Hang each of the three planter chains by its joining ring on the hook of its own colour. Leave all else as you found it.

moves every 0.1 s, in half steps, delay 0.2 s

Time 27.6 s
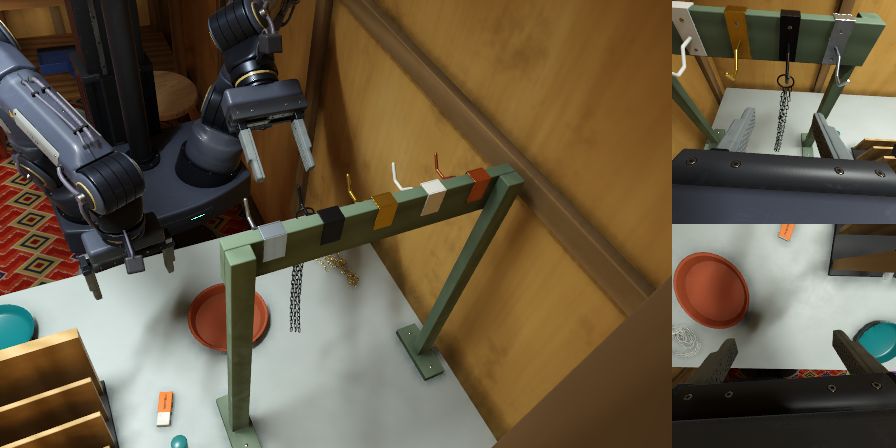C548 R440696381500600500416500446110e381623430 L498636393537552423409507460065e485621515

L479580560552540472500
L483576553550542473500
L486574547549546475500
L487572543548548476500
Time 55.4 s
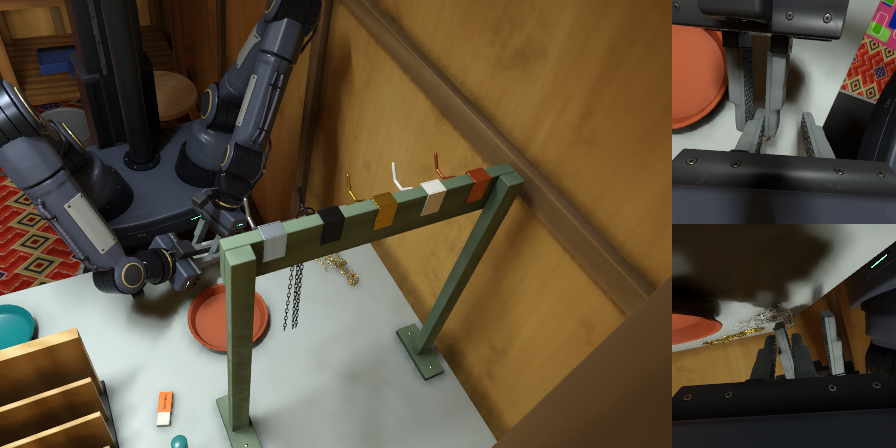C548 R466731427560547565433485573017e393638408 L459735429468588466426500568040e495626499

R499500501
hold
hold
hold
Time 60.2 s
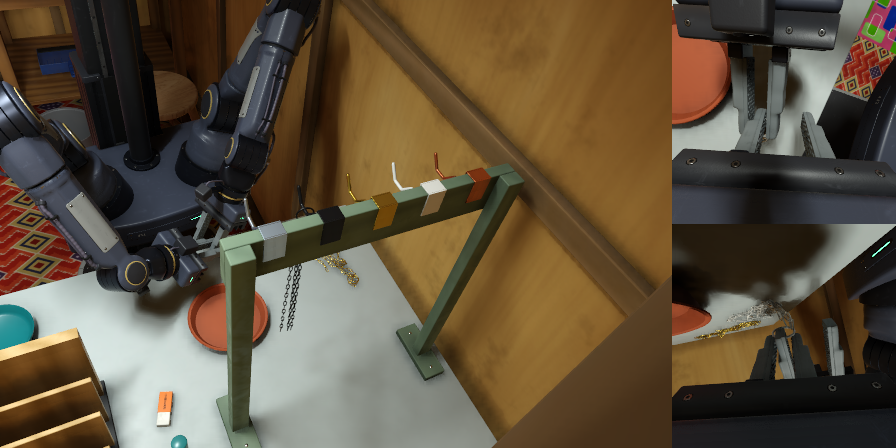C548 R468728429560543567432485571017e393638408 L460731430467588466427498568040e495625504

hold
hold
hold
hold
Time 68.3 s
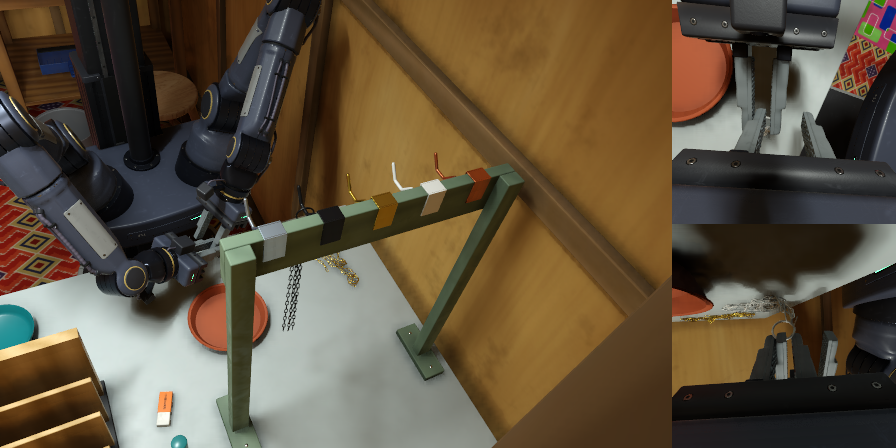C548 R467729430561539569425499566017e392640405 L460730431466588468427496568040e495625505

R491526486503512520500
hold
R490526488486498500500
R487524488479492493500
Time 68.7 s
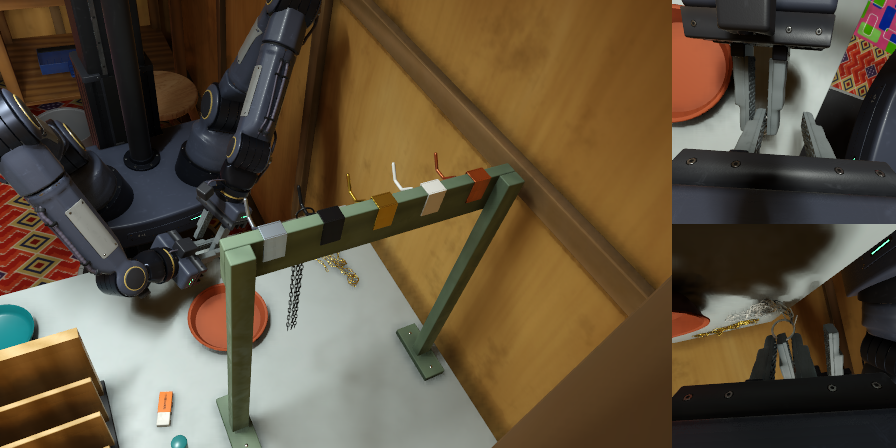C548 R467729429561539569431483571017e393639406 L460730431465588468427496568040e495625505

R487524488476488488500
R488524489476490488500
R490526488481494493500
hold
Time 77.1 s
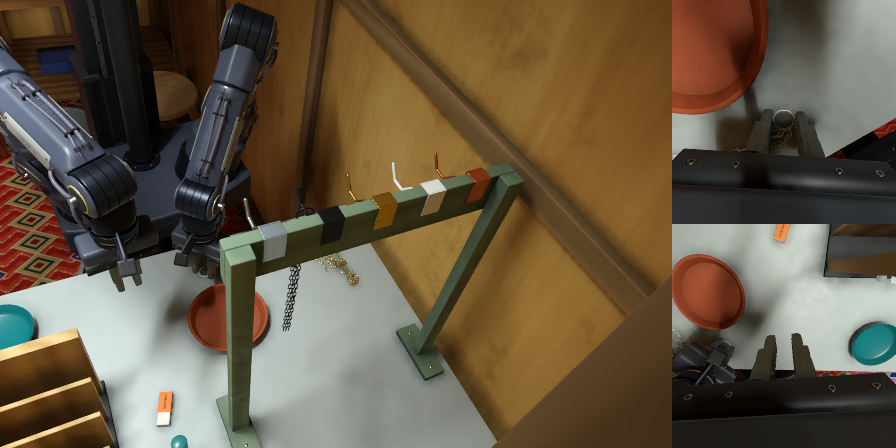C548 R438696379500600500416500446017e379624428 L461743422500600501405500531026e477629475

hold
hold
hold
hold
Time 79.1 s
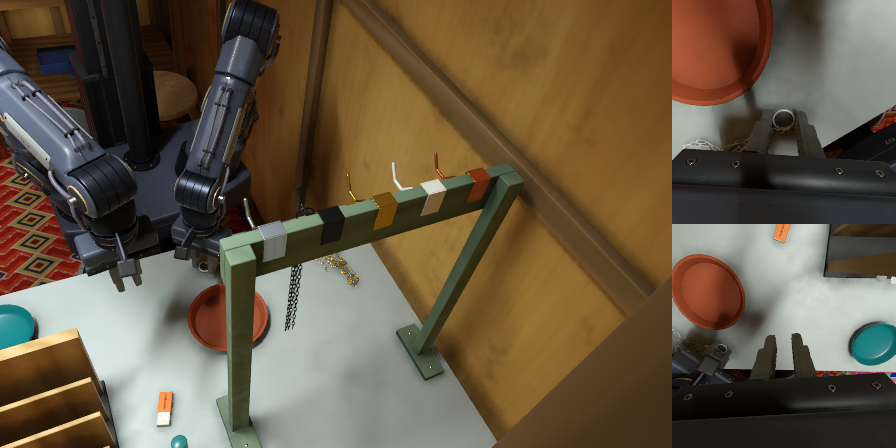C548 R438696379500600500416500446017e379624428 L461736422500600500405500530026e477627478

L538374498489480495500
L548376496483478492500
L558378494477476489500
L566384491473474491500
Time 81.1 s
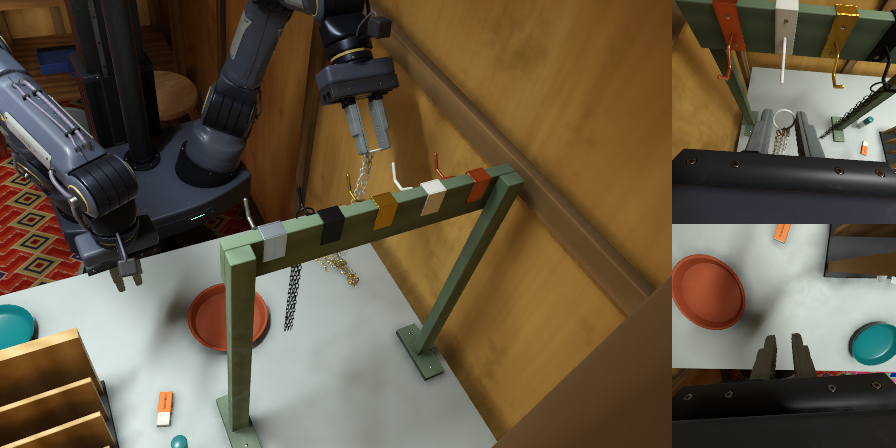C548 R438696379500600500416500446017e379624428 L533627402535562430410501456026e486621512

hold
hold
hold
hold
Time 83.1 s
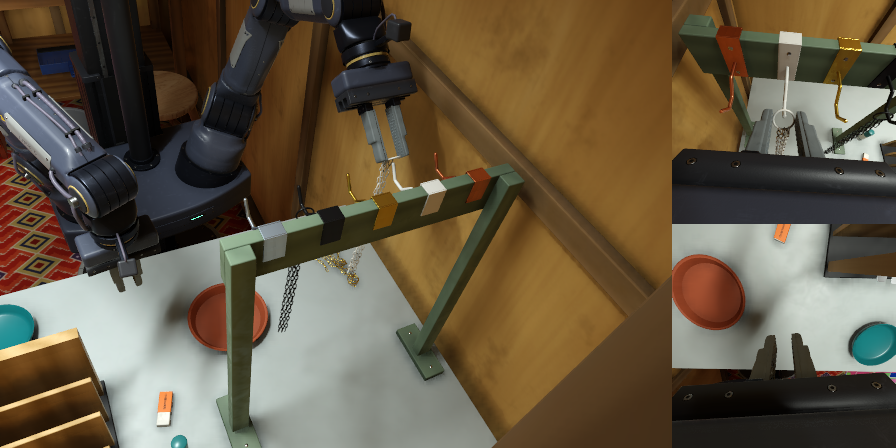C548 R438696379500600500416500446017e379624428 L538626394535562430410500455026e488623501

L507518487496500499500
L505516489490500496500
L505510489483500492500
L505508491477500489500
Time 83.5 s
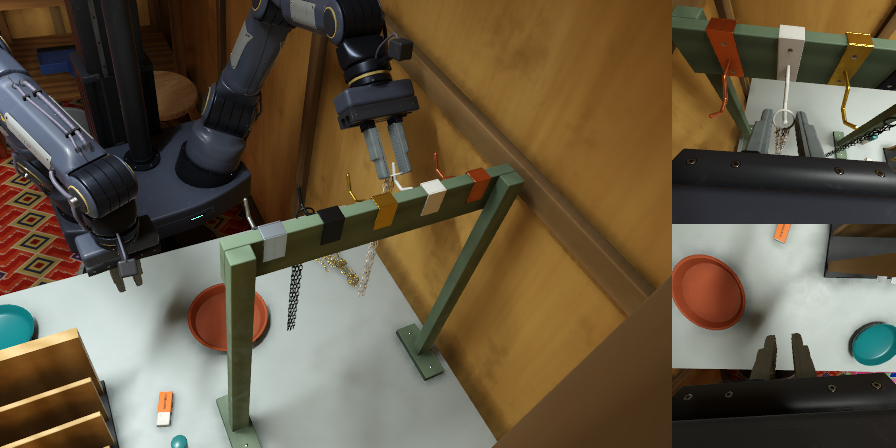C548 R439696379500600500416500446017e379624428 L539630391536560428410500455026e488623500

L503504494478500488500
L500502497481500491500
hold
hold
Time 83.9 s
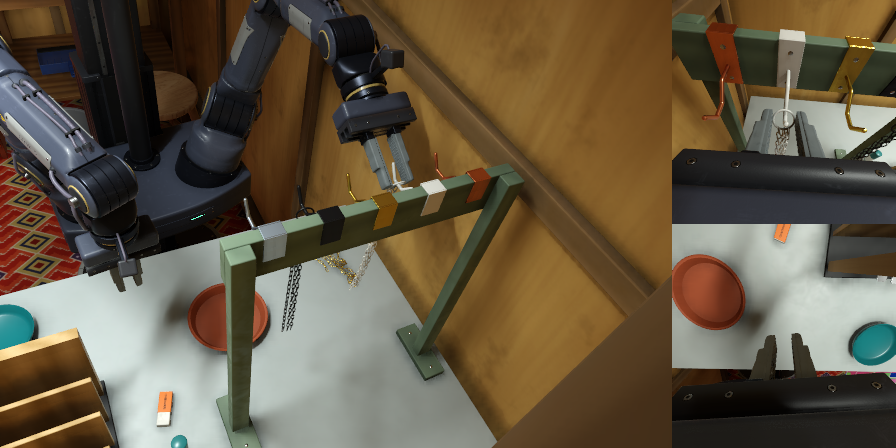C548 R438696379500600500416500446017e379624428 L540632389540545420411500455026e488622507

hold
hold
L499498501
hold
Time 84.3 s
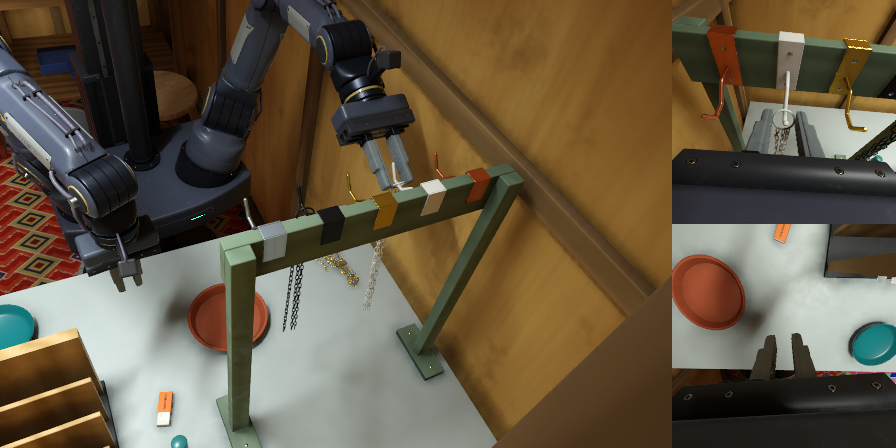C548 R438696379500600500416500446017e379624428 L540632389540544419410500455026e488622508

hold
hold
hold
hold
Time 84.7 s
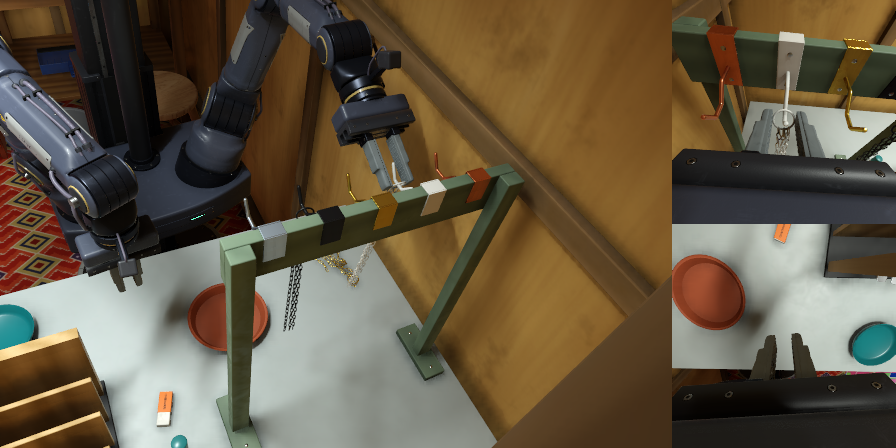C548 R439696379500600500416500446017e379624428 L540632389540544419410500455026e488622507

hold
hold
hold
L499498501500500500516
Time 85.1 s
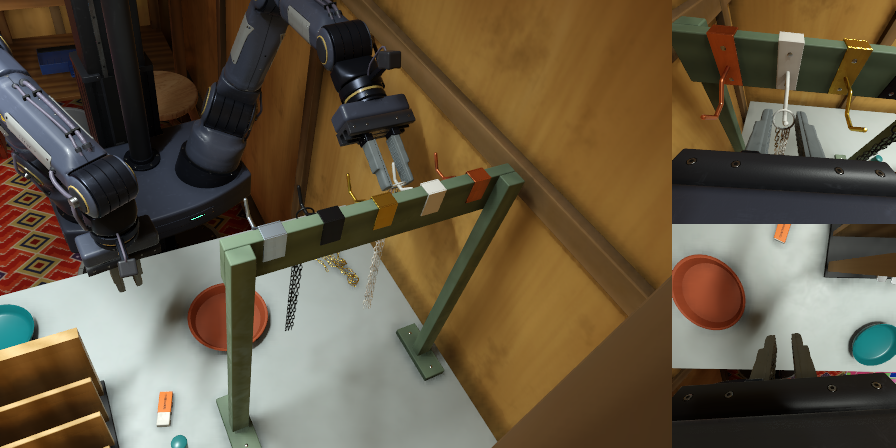C548 R439696379500600500416500446017e379624428 L540632389540544419410500455026e488622507

hold
hold
hold
hold
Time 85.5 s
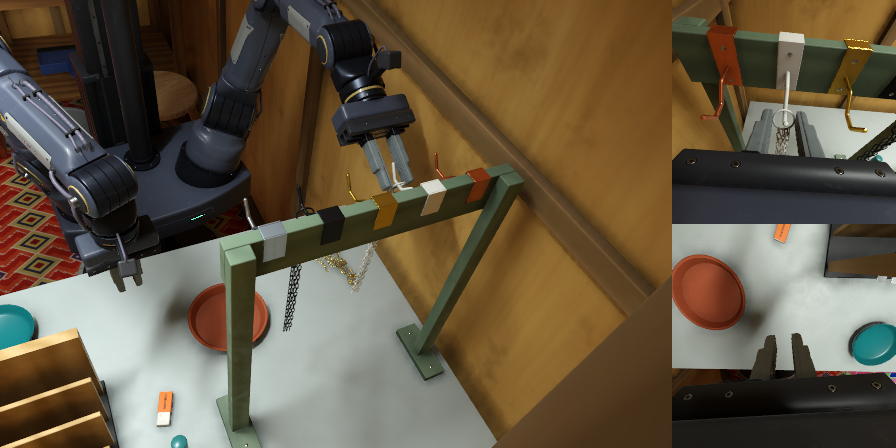C548 R439696379500600500416500446017e379624428 L541632389540544420410500455026e488622507

hold
hold
hold
hold
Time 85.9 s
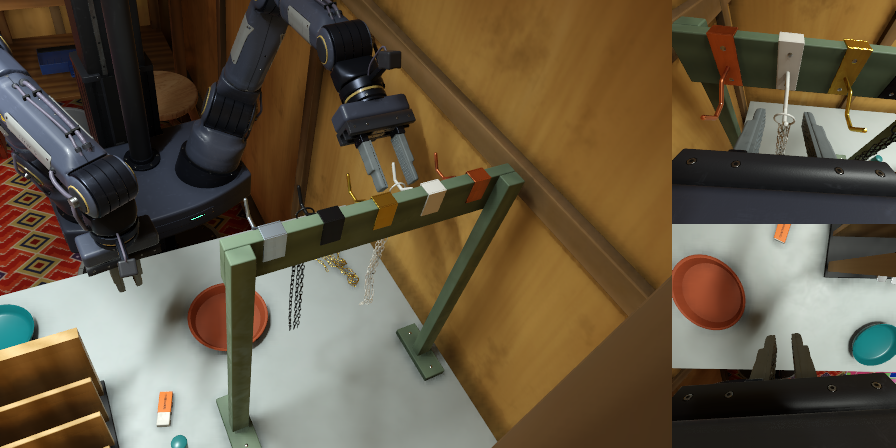C548 R438696379500600500416500446017e379624428 L541632389540544420410500455042e488622507

hold
hold
L488488522
L477480544
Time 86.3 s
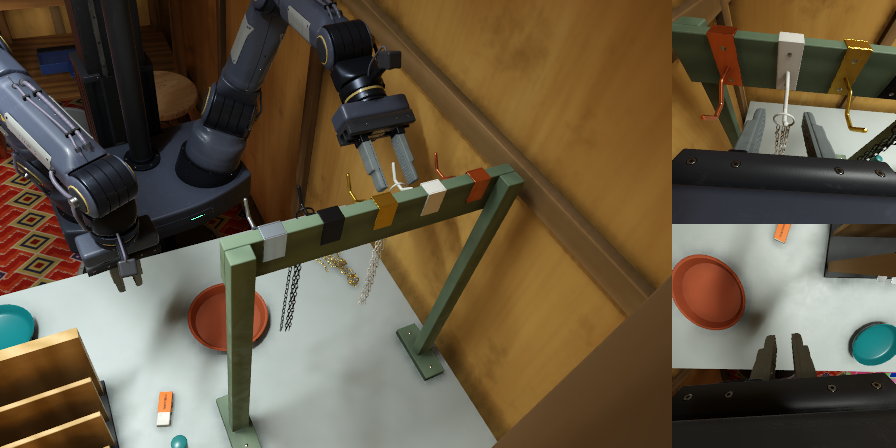C548 R438696379500600500416500446017e379624428 L541632389540544420410500455042e488622507

L468484569506500503500
L467506579516500507500
L469552581534500516500
L475594581549500524500
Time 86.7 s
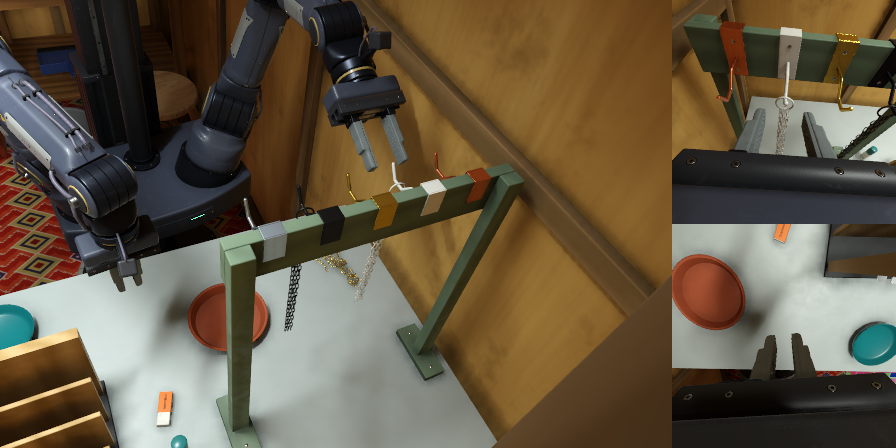C548 R438696379500600500416500446017e379624428 L536630398539546421411500455042e487621515

L487620568559500531500
L496628554563500532500
L502632541564498534500e504500418
L506630534563496532500
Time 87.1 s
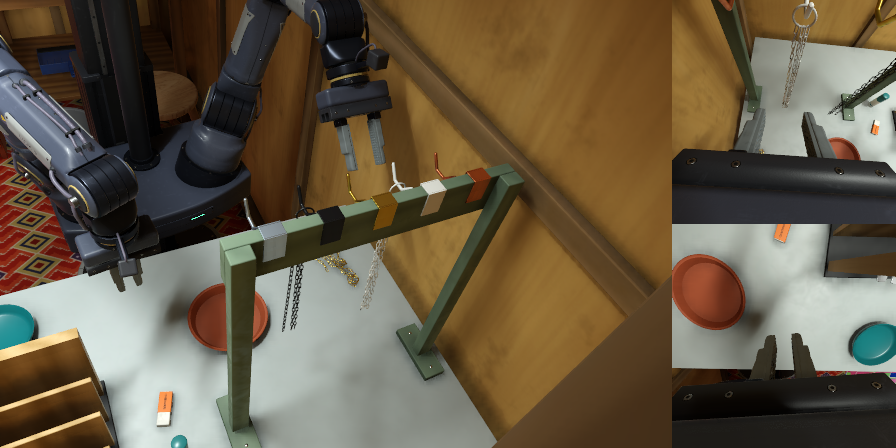C548 R439696379500600500416500446017e379624428 L532652414527580446411500455042e487621517

L509634531563496532500
L515632528557494530500
L519634521543492524500
L523638516529492516500
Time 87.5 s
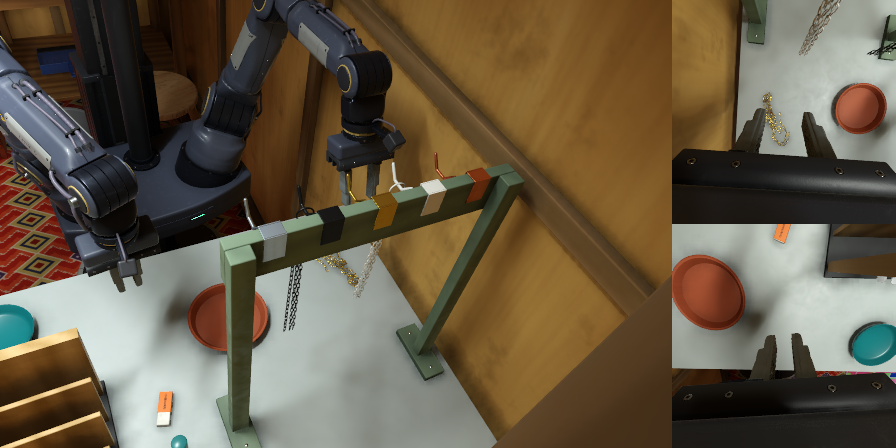C548 R438696379500600500416500446017e379624428 L534676420510598481412500453042e489623502

L526636514514492508500
L526634508506494503500
L526628505500494500500
L526622505499494499500
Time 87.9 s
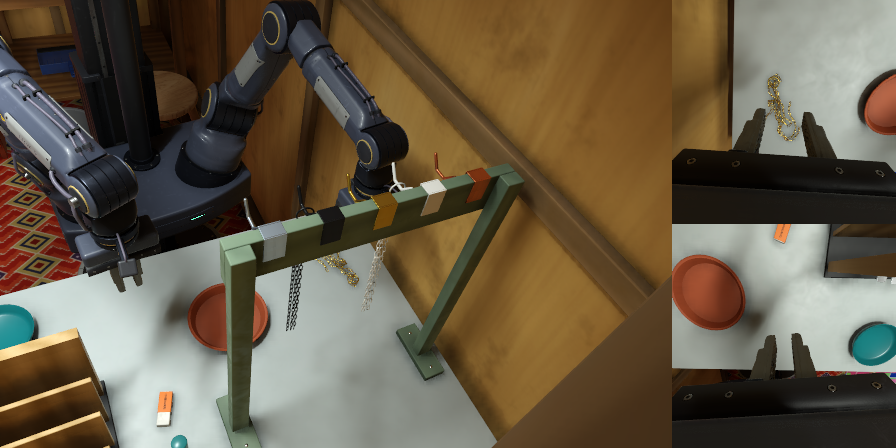C548 R439696379500600500416500446017e379624428 L540708423499600500415500448042e496630486

L520592505
L514566505499498499500
L506530503
hold
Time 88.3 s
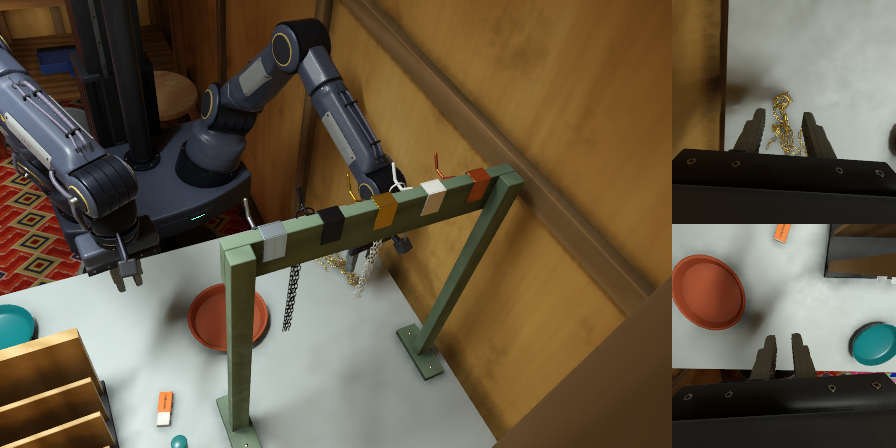C548 R439696379500600500416500446017e379624428 L544727423500600500416500445042e500635481

hold
hold
hold
hold
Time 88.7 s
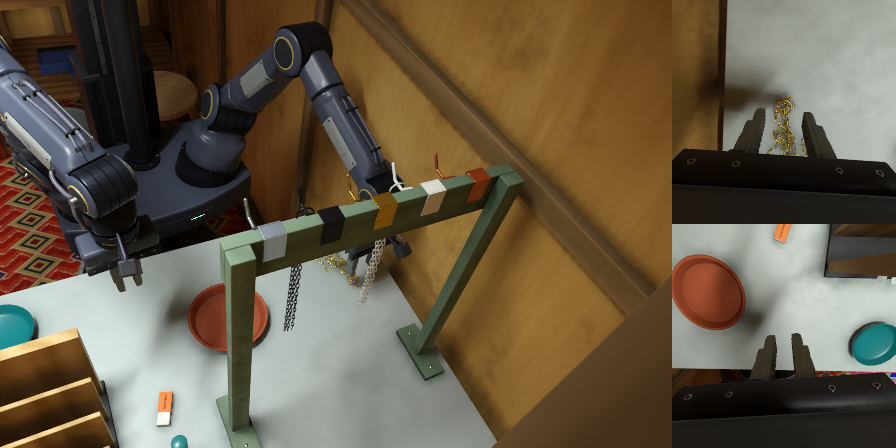C548 R438696379500600500416500446017e379624428 L544730424500600499416500445042e501636480

hold
hold
hold
L497498500
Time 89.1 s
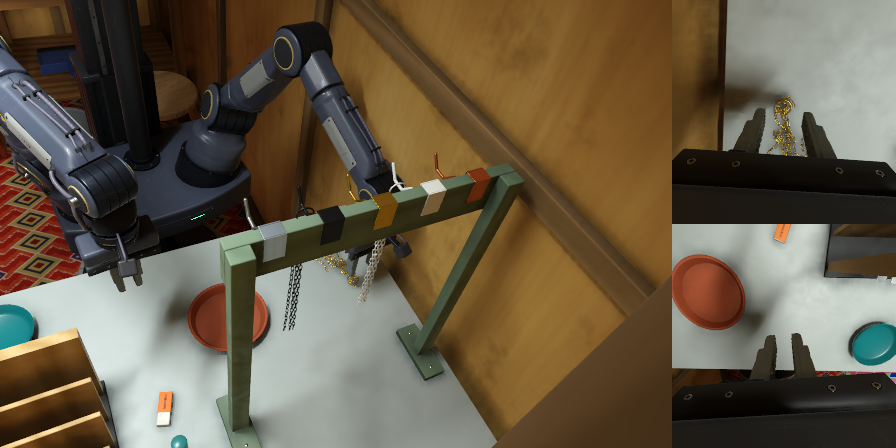C548 R439696379500600500416500446017e379624428 L544730424500600499416500445042e501636480

hold
hold
hold
hold
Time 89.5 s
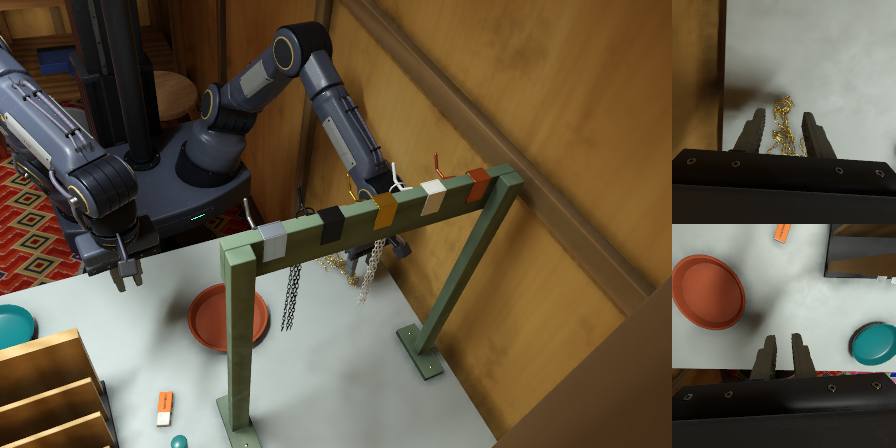C548 R439696379500600500416500446017e379624428 L544730423500600499416500445042e501636480

hold
L495522509501502499497
L490544516501506499500
L488552519501506501500
L489544514500504500500
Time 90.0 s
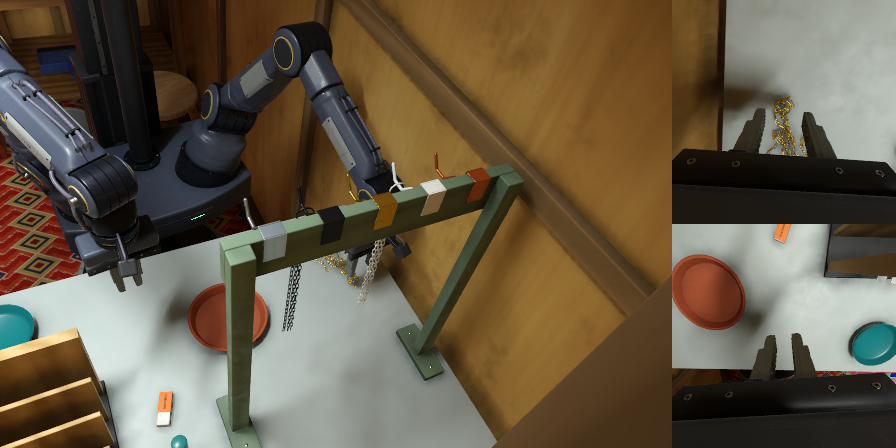C548 R438696379500600500416500446017e379624428 L544731424500600500416500446042e501636480

L495538509500502500500
L497532506
L499520501
hold
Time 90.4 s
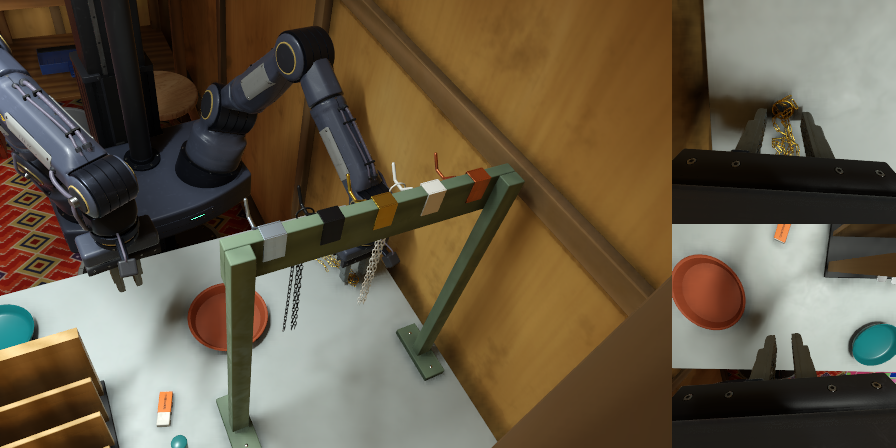C548 R438696379500600500416500446017e379624428 L542741427500600500414500448039e503638478

hold
hold
L499500501500500500483
hold
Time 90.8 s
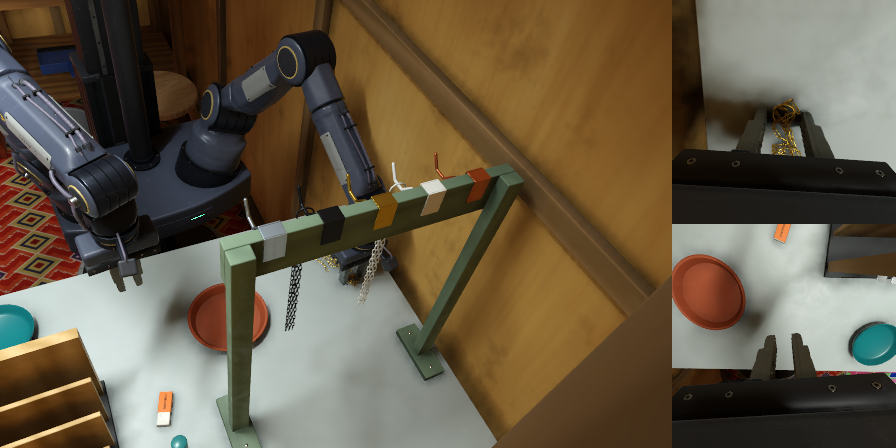C548 R439696379500600500416500446017e379624428 L542743427500600500414500448038e503639477

hold
hold
hold
hold
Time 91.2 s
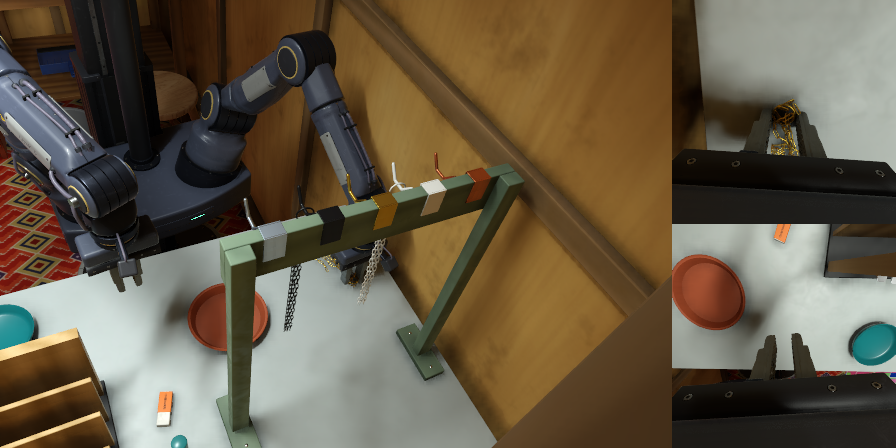C548 R438696379500600500416500446017e379624428 L542743427500600500414500448026e503639477

L499500501500500500494
hold
hold
hold
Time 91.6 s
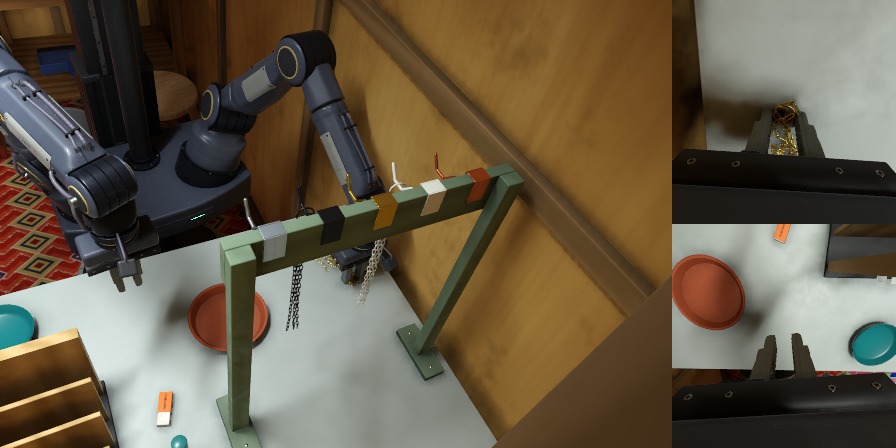C548 R438696379500600500416500446017e379624428 L542743427500600500414500448026e503638477

hold
hold
hold
hold
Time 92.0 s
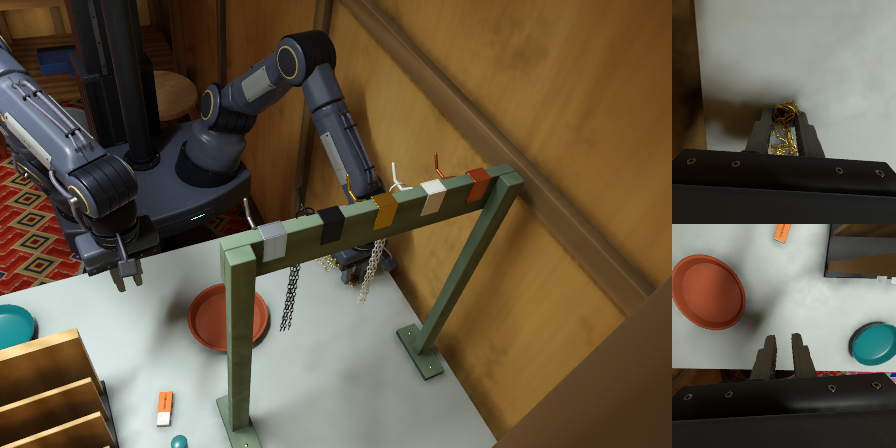C548 R439696379500600500416500446017e379624428 L542743427500600500414500448026e503638477

hold
hold
hold
hold
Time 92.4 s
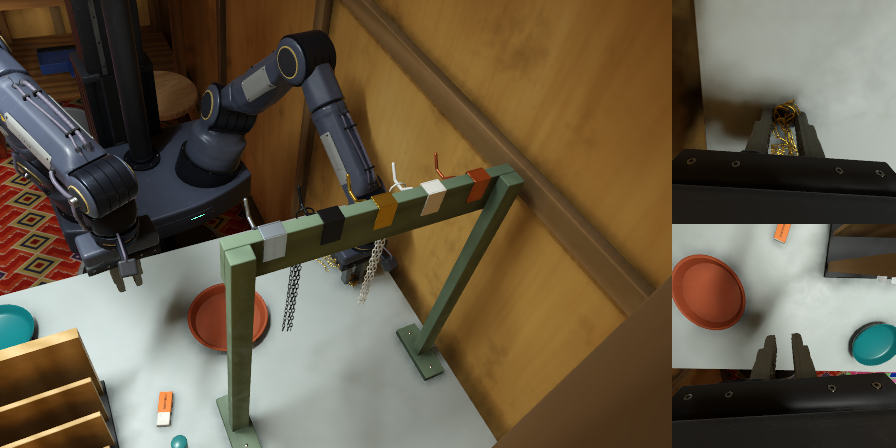C548 R439696379500600500416500446017e379624428 L542743427500600500414500448026e503638477

hold
hold
L496472502
L489440500
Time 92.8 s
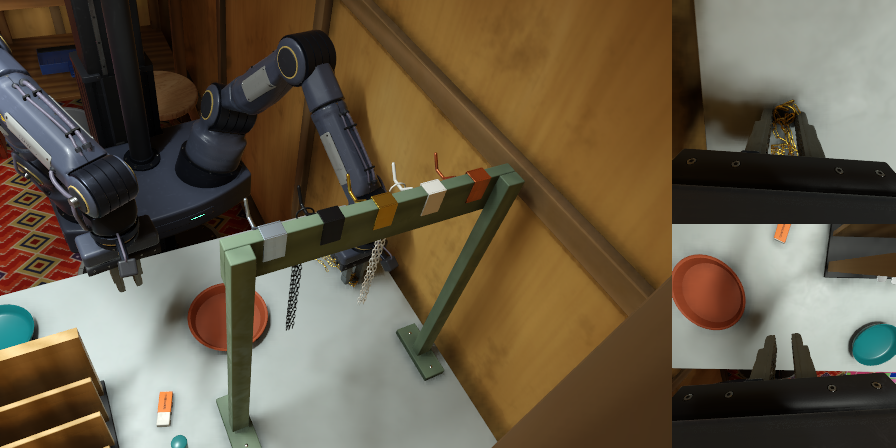C548 R439696379500600500416500446017e379624428 L542743427500600500414500448026e503638477

L482402496499502499500
L476382494496502496500
L471366489487502493500
L467360485480502489500
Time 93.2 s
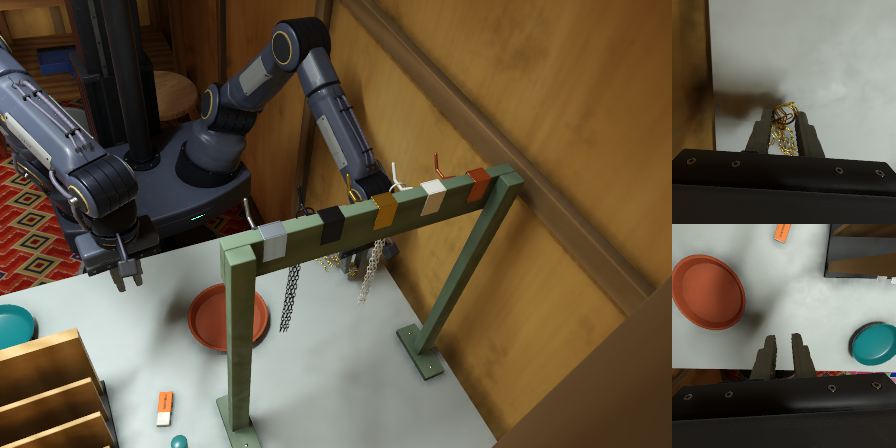C548 R439696379500600500416500446017e379624428 L539727426501600499414500449026e498632484

L466362481474504486500
L463366475470504485500
L461364471464504482500
L460366467463504481500
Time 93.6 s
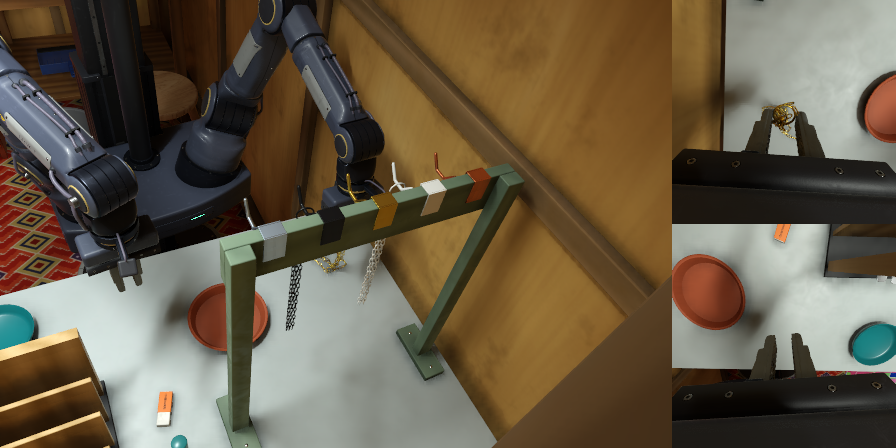C548 R438696379500600500416500446017e379624428 L533702423508598485413500451026e492625496

L458368463463504481500
L458364457461504480500
L461368454464502480500
L463366449464502480500
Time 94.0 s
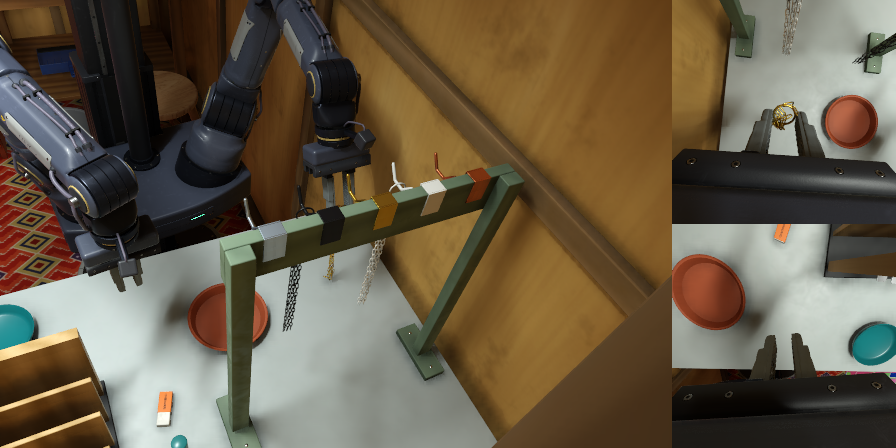C548 R438696379500600500416500446017e379624428 L525674415520589459411499454026e487621512

L467364441464502480500
L476370441467502482500
L487374438473502485500
L497382439478502488500e482498441
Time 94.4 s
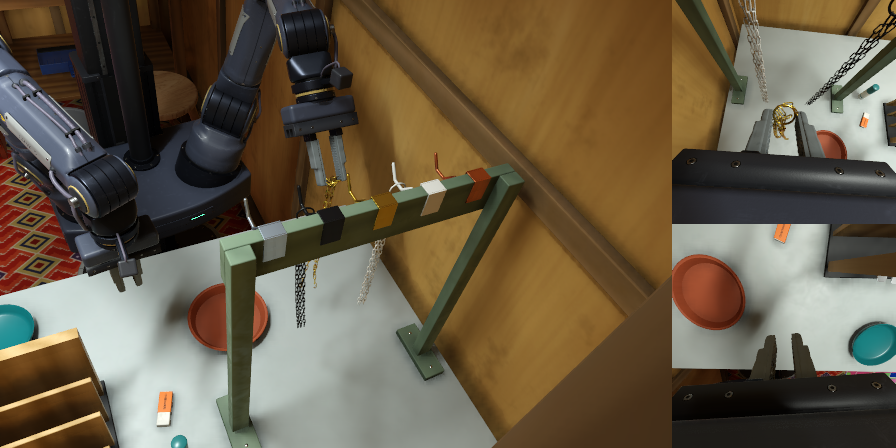C548 R438696379500600500416500446017e379624428 L518644403532571437411500455026e485621515

L505408452486502492500
L505440469
L505468486
L503488494
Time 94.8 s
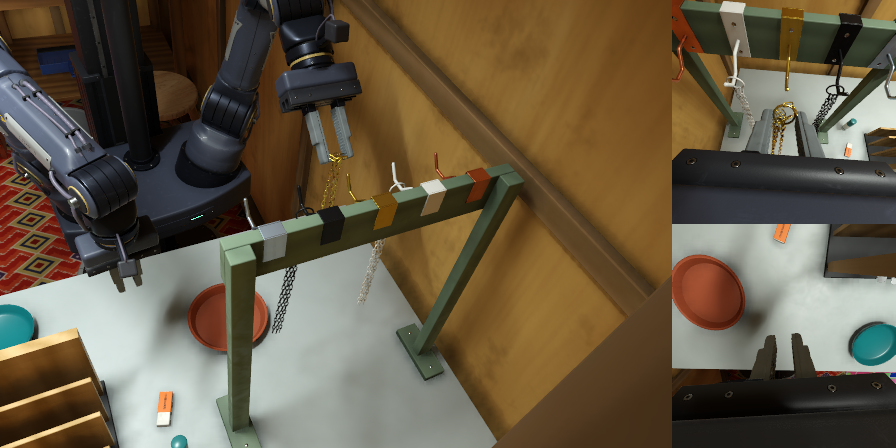C548 R438696379500600500416500446017e379624428 L518626393535562430410500456026e482620506

hold
hold
hold
hold
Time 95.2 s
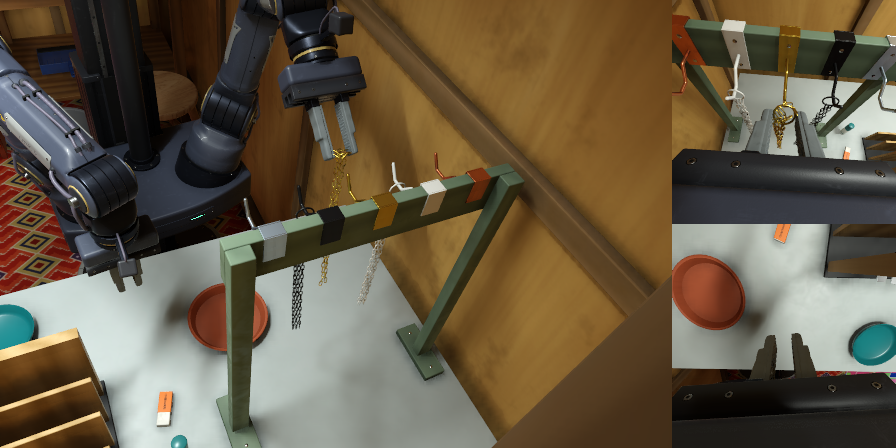C548 R438696379500600500416500446017e379624428 L518624392535562429410500456026e482621502

hold
L499498504
hold
hold
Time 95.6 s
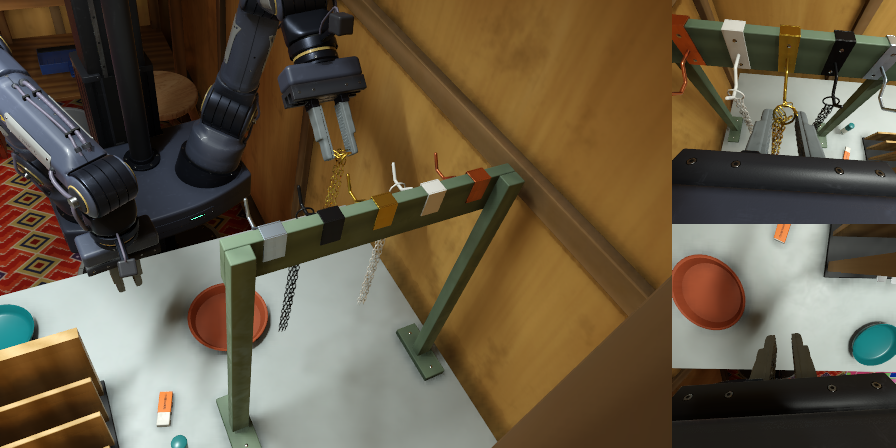C548 R438696379500600500416500446017e379624428 L518624392535562429410500456026e482621502

hold
hold
hold
hold
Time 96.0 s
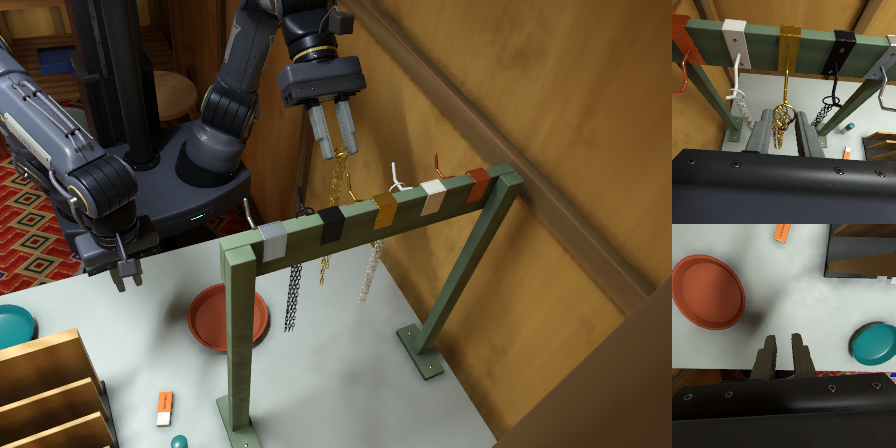C548 R438696379500600500416500446017e379624428 L518624392535562429410500456026e482621503

hold
hold
hold
hold
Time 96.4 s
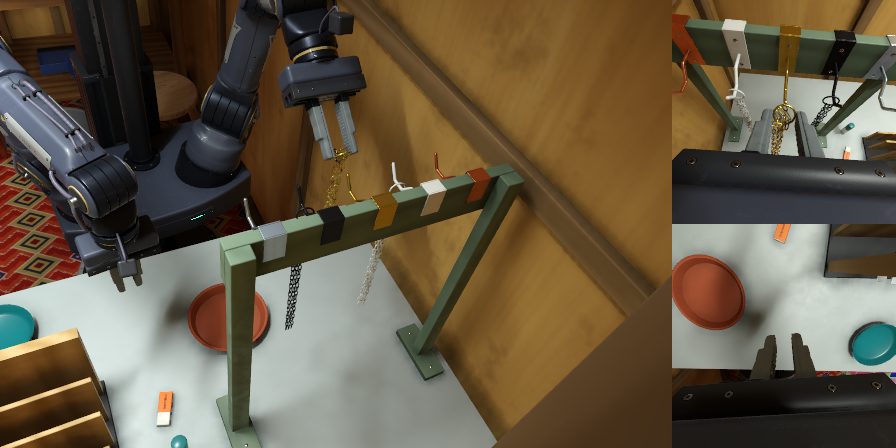C548 R438696379500600500416500446017e379624428 L518624392535562429410500456026e482621503

hold
hold
hold
hold
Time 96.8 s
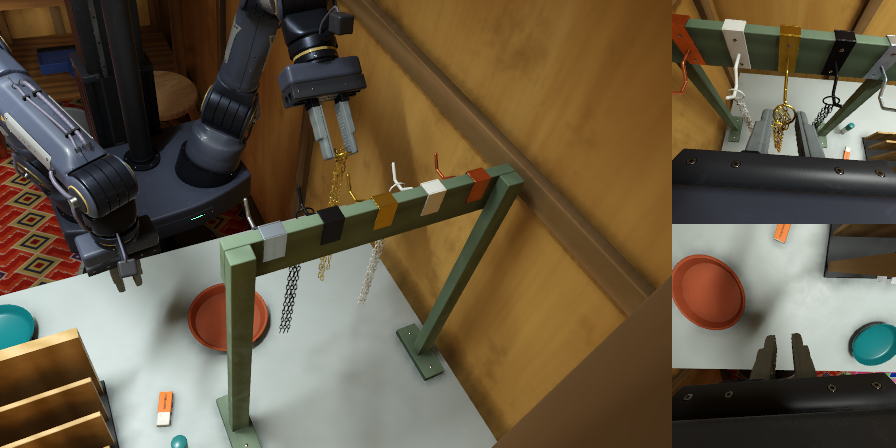C548 R438696379500600500416500446017e379624428 L518624392535562429410500456026e482621502

hold
hold
hold
hold
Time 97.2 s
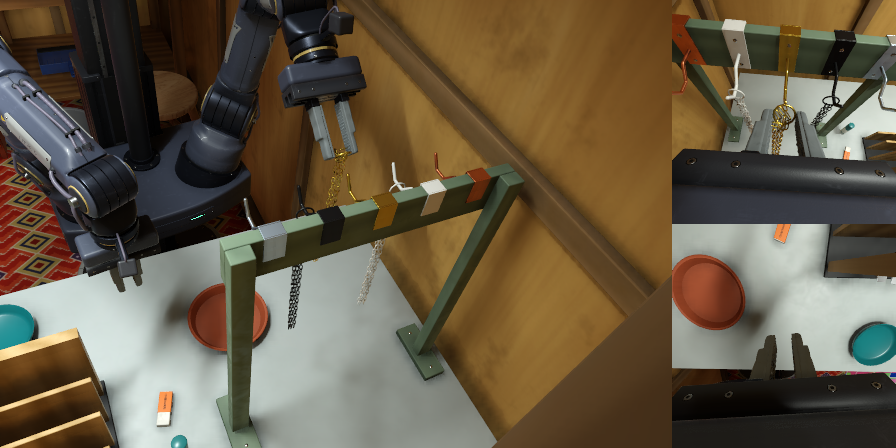C548 R438696379500600500416500446017e379624428 L518624392535562429410500456026e482621502

hold
hold
hold
hold
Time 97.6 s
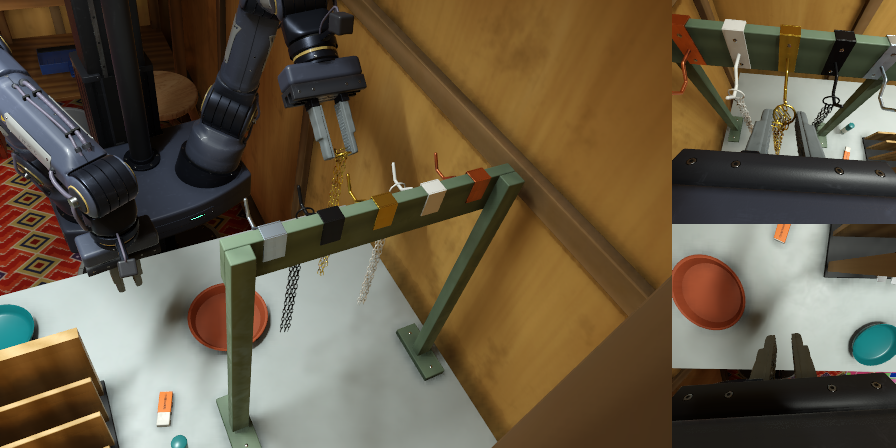C548 R438696379500600500416500446017e379624428 L518624392535562429410500456026e482621503

hold
hold
hold
hold
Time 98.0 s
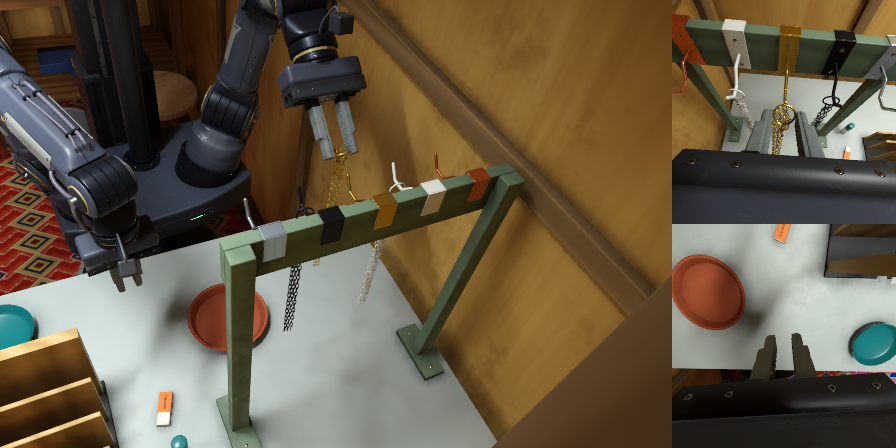C548 R438696379500600500416500446017e379624428 L518624392535562429410500456026e482621503

hold
hold
hold
hold
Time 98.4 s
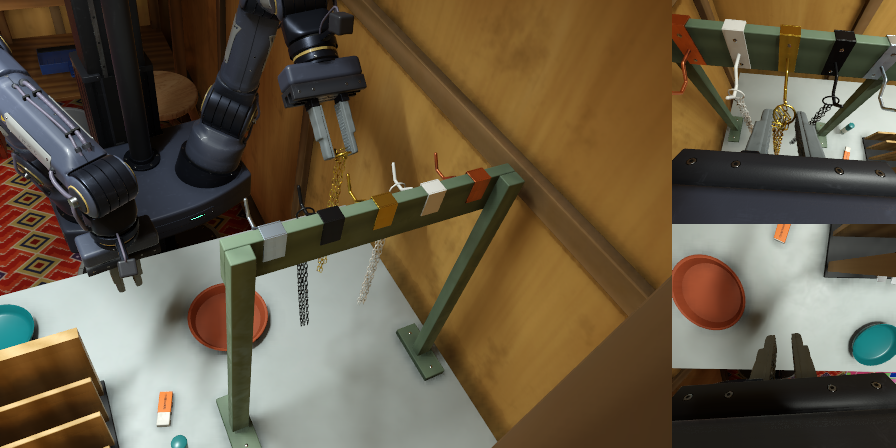C548 R438696379500600500416500446017e379624428 L518624392535562429410500456026e482621503

hold
hold
hold
hold
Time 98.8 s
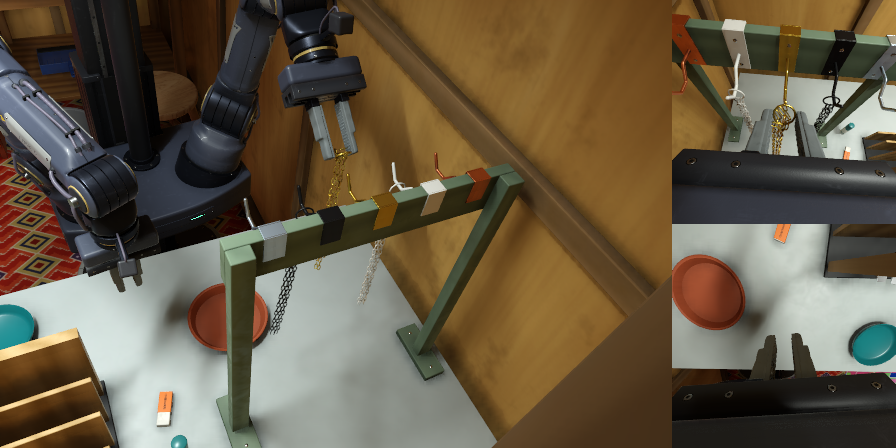C548 R438696379500600500416500446017e379624428 L518624392535562429410500456026e482621503

hold
hold
hold
hold
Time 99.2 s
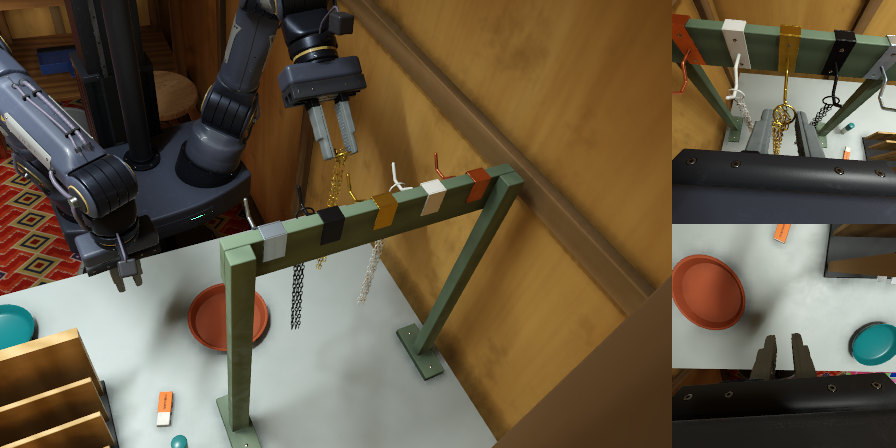C548 R438696379500600500416500446017e379624428 L518624392535562429410500456026e482621503

hold
hold
hold
hold
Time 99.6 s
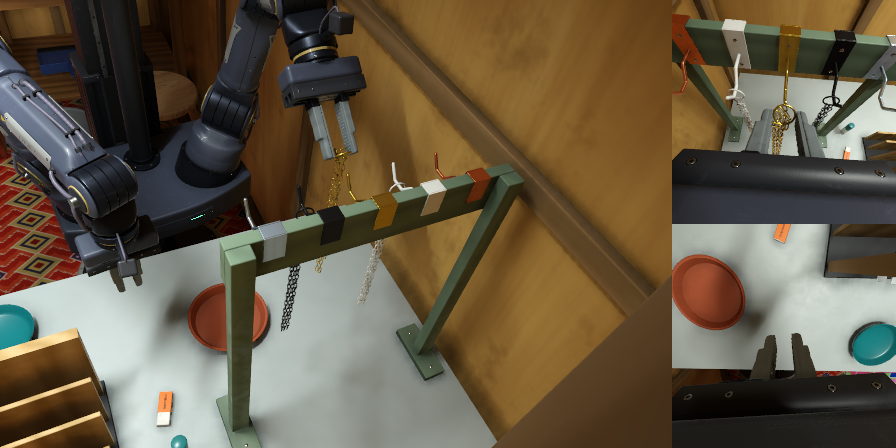C548 R438696379500600500416500446017e379624428 L518624392535562429410500456026e482621503

hold
hold
hold
hold
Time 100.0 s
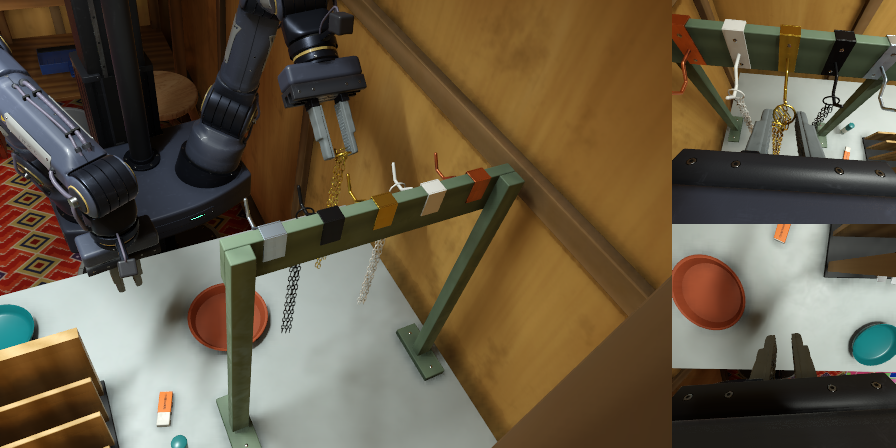C548 R438696379500600500416500446017e379624428 L518624392535562429410500456026e482621503

hold
L500500500
L508508488499498499500
L518516478
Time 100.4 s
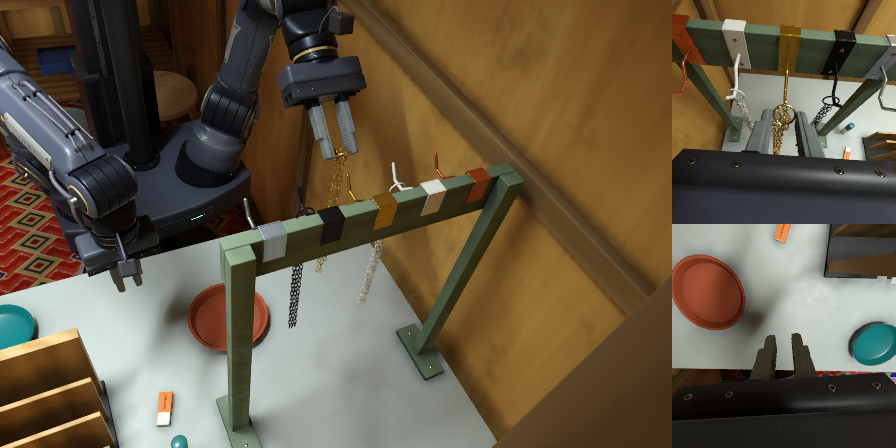C548 R438696379500600500416500446017e379624428 L518624392535562429410500456026e482621503

L518520476
L514520480499500501500
L510522484
L507522487
